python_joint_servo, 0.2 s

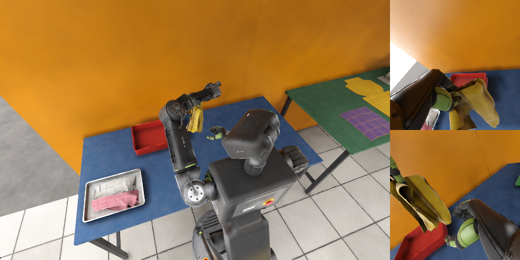R joints 6 14 -38 130 -21 -62 110, 464 -23 1016, 58 72 -37, 77 -63 -1, 52, tips 15 13 125, 21 81 125, 4 80 125, -13 81 122, -27 83 109. L joints 122 3 -116 77 82 -90 108, 581 48 1163, 13 12 -98, -75 -64 -18, 0, tips 16 -36 124, 22 -49 125, 6 -47 126, -12 -47 122, -28 -49 109. Torso joints 474. Base. Camera -243 296 1909, 64 -20 -74, -31 -95 -2
right.servo_j([0.111, 0.244, -0.657, 2.264, -0.367, -1.089, 1.923])
right.gripper.move(0.052)
right.move_thumb(0.015, 0.013, 0.125)
right.move_index(0.021, 0.081, 0.125)
right.move_middle(0.004, 0.080, 0.125)
right.move_ring(-0.013, 0.081, 0.122)
right.move_little(-0.027, 0.083, 0.109)
left.servo_j([2.126, 0.052, -2.032, 1.343, 1.424, -1.569, 1.880])
left.gripper.move(0.000)
left.move_thumb(0.016, -0.036, 0.124)
left.move_index(0.022, -0.049, 0.125)
left.move_middle(0.006, -0.047, 0.126)
left.move_ring(-0.012, -0.047, 0.122)
left.move_little(-0.028, -0.049, 0.109)
torso.move(0.474)
base.move(0.000, 0.000, 0.000)

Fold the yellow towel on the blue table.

right.servo_j([0.138, 0.269, -0.646, 2.242, -0.299, -1.045, 1.917])
right.gripper.move(0.043)
right.move_thumb(0.015, 0.018, 0.125)
right.move_index(0.021, 0.076, 0.125)
right.move_middle(0.004, 0.075, 0.125)
right.move_ring(-0.013, 0.076, 0.122)
right.move_little(-0.027, 0.076, 0.109)
left.servo_j([2.125, 0.052, -2.032, 1.342, 1.424, -1.570, 1.880])
left.move_thumb(0.019, -0.071, 0.107)
left.move_index(0.018, -0.028, 0.114)
left.move_middle(0.005, -0.037, 0.120)
